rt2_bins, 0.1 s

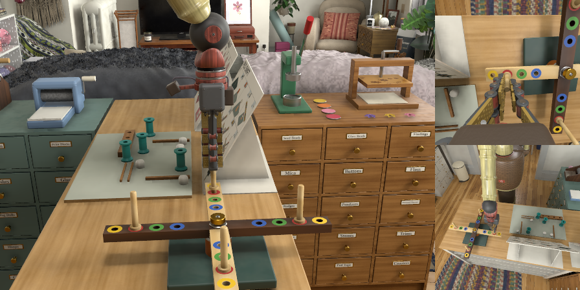R 680 31 149, 1 -6 -100, 2 -100 6, 9. Base. Camera 659 -956 574, 3 93 -37, 100 -4 -1

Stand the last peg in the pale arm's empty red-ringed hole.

0 128 128 125 127 127 128 255 128 128 128
